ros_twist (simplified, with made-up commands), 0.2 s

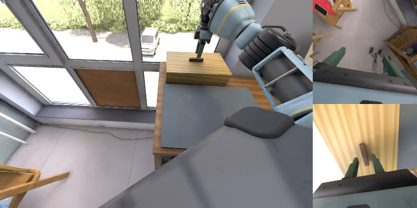R 613 -549 130, -1 -1 -100, -83 56 0, 38. L 445 380 293, 0 0 -100, 0 -100 0, 110. Base. Head -30 51. Camera 195 -38 439, 55 -32 -78, -50 -87 0

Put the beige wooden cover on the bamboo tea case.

right_twist: {linear: {x: 0.012, y: 0.000, z: -0.064}, angular: {x: 0.00, y: 0.00, z: 0.00}}
right_gripper: {position: 0.038}
left_twist: {linear: {x: 0.000, y: 0.000, z: 0.000}, angular: {x: 0.00, y: 0.00, z: 0.00}}
left_gripper: {position: 0.110}
cmd_vel: {linear: {x: 0.000, y: 0.000}, angular: {z: 0.00}}
head: {pan: 0.00, tilt: 0.00}
